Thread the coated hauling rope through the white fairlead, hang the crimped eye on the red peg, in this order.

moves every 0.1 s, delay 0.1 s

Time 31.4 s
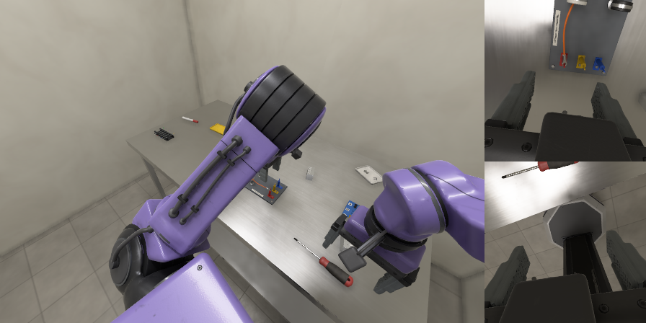C543 R556599282500600500564500424094e575514207 L528626373502600501567498574070e512526303

L501488499
hold
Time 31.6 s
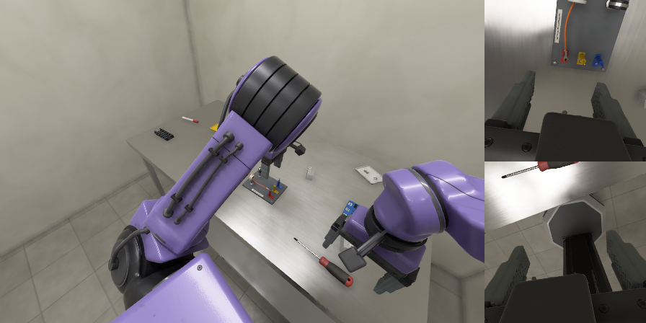C543 R556599282500600500565500424094e575514206 L528623372500600500567500574070e510525303

hold
hold
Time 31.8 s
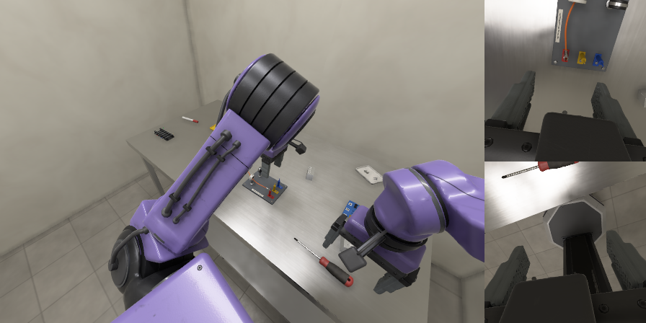C543 R556599282500600500565500424094e575514206 L528623372500600500567500574070e510525303

hold
hold
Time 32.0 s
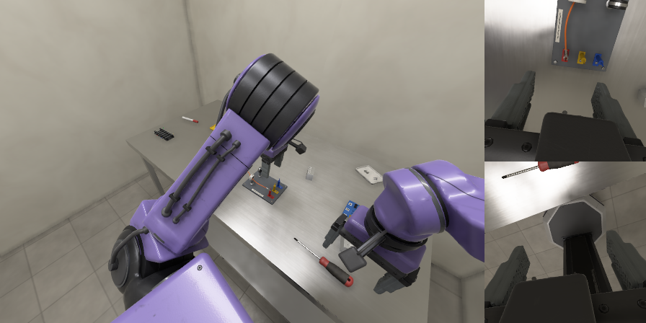C543 R556599282500600500565500424094e575514206 L528623372500600500567500574070e510525303

hold
hold
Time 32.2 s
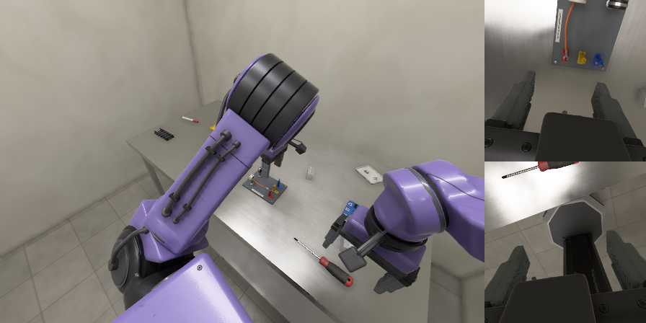C543 R556599282500600500565500424094e575514206 L528623372500600500567500574070e510525303

hold
hold
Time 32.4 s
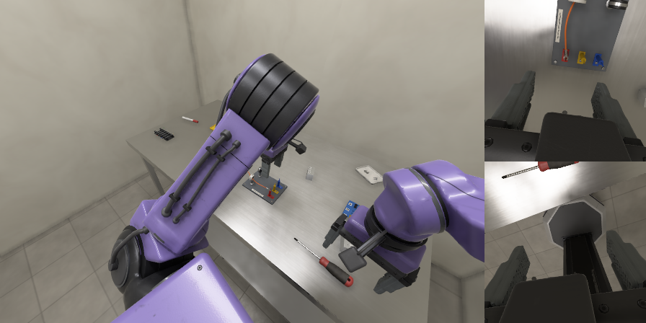C543 R556599282500600500565500424094e575514206 L528623372500600500567500574070e510525303

hold
hold
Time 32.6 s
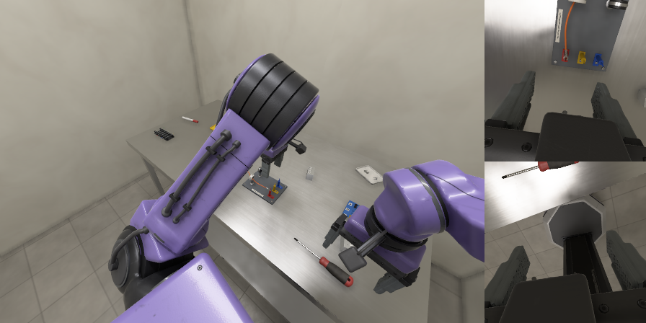C543 R556599282500600500565500424094e575514206 L528623372500600500567500574070e510525303

done
